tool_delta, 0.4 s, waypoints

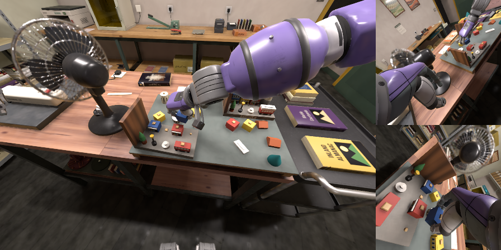R -20 335 345, 17 91 37, -92 1 39, 36, tips 15 21 124, 23 72 125, 6 72 125, -10 43 56. L -431 183 189, 0 100 0, -49 0 -87, 29, tips 15 -24 124, 24 -68 125, 6 -70 125, -10 -40 66. Base. Head 0 49. Camera 466, 0 75 66, 100 0 0

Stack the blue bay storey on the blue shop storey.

R513525489478500452485t502531490i498484496m499484495r500500500 L500500500500500500499t500500500i500500500m500499500r500500500
